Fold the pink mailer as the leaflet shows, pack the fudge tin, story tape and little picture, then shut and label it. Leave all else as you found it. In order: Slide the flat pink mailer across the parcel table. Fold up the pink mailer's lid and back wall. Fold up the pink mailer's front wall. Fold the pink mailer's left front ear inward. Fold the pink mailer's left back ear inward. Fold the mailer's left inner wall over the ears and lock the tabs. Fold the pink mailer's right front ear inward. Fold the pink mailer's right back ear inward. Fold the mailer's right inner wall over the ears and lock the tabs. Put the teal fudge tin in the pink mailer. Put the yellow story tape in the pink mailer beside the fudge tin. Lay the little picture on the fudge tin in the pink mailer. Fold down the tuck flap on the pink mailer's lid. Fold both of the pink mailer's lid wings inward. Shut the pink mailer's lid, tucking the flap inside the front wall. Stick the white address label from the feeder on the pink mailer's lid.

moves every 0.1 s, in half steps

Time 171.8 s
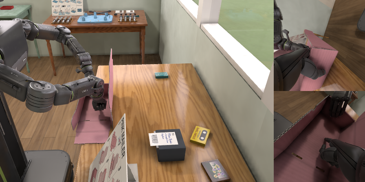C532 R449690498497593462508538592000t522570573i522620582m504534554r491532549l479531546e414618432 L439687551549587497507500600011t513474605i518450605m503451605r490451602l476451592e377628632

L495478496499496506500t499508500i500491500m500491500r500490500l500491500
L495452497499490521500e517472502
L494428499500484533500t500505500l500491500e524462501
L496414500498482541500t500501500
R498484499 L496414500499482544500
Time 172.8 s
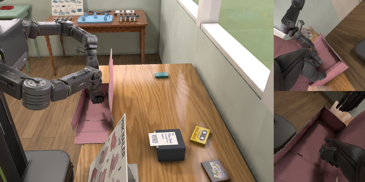C532 R448677496497593462508538592000t522570573i522620582m504534554r491532549l480531546e412612427 L437663552507600501489500599026t513480605i518441605m503442605r490441602l476439592e385617631

R444406422507506499500
R422434409514512498500
R402466404521516497500
R390492401527518495500
R385506402529520494500
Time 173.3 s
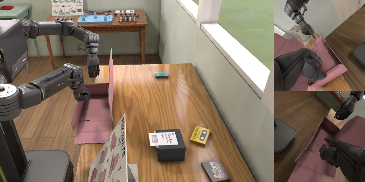C532 R432663477498596473517527595000t522570573i522620582m504534554r491532549l480531546e393607404 L436661552500600500487500599026t513480605i518441605m503442605r490441602l476439592e386617631

R381510405529520494500
R401508424525518494500
R436506454
hold
R491502496
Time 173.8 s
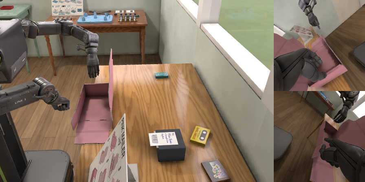C532 R415664464500599488528511595000t522570573i522620582m504534554r491532549l480531546e365605390 L436660552500600500487500599026t513480605i518441605m503442605r490441602l476439592e386617630

hold
hold
hold
hold
L496498503
